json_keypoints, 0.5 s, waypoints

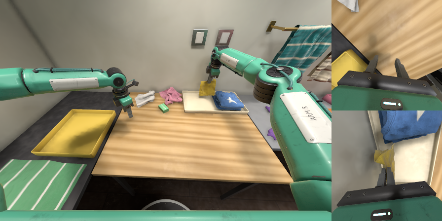R 871 -314 936, 21 -1 -98, -98 4 -21, 4. L 577 211 904, 1 0 -100, -75 -66 -1, 50. Base. Head 0 43. Camera 139 0 1334, 73 0 -69, 0 -100 0
{"right": {"points": [845.6, -312.7, 1053.7, 882.2, -314.3, 938.8, 859.1, -313.3, 933.8]}, "left": {"points": [575.9, 211.2, 1024.0, 551.2, 187.8, 903.8, 603.4, 233.8, 904.2]}, "base": [0.0, 0.0, 0.000], "head": [0.001, 0.752]}

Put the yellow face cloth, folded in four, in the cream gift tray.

{"right": {"points": [822.6, -300.9, 1011.8, 858.6, -302.6, 896.8, 837.8, -301.7, 892.3]}, "left": {"points": [576.0, 211.4, 1023.9, 551.3, 188.0, 903.6, 603.5, 234.0, 904.1]}}
